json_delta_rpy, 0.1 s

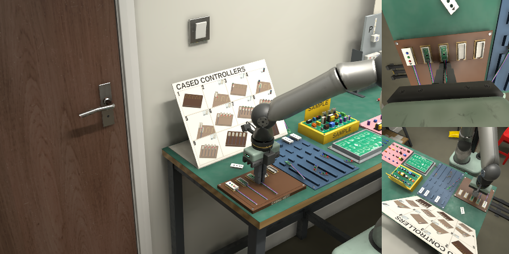R 389 247 27, 4 -2 -100, 0 -100 2, 6. Camera -548 1130 857, 74 -50 -45, -56 -83 -2

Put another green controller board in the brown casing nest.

{"arm": {"position": {"x": 0.1, "y": -0.1, "z": -1.3}, "grip": 0.00}}
